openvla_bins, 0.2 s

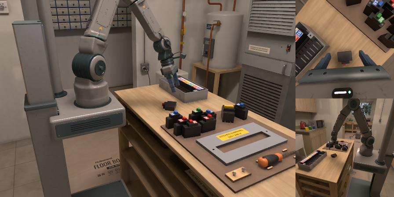R 144 -62 1195, 33 91 26, -30 36 -88, 92. Base. Camera 521, 0 -93 -38

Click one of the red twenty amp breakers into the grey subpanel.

120 137 135 121 136 106 255 128 128 128
